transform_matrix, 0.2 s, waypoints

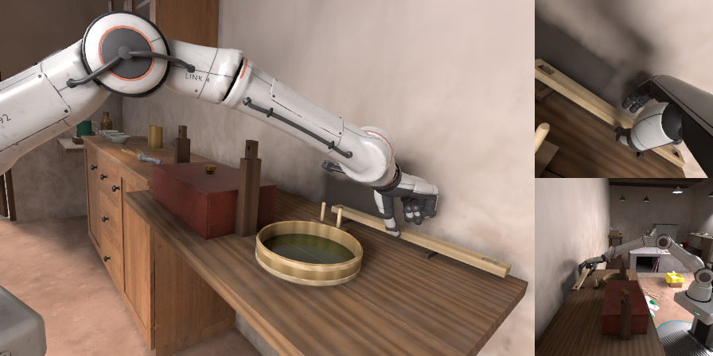R 769 -525 43, 32 -12 -94, 88 -35 34, 51, tips 22 61 175, 30 133 178, 6 135 178, -14 57 94, -30 55 85. Base. Camera -16 -585 307, 85 47 -22, 50 -86 8
matrix: 0.367 0.875 0.316 0.769 0.930 -0.346 -0.122 -0.525 0.003 0.338 -0.941 0.043; gripper: 0.051; thumb: 0.022 0.061 0.175; index: 0.030 0.133 0.178; middle: 0.006 0.135 0.178; ring: -0.014 0.057 0.094; little: -0.030 0.055 0.085
base: 0.000 0.000 0.000

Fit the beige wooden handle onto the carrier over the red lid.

matrix: 0.366 0.875 0.316 0.772 0.930 -0.346 -0.122 -0.525 0.003 0.338 -0.941 0.039; index: 0.030 0.132 0.178
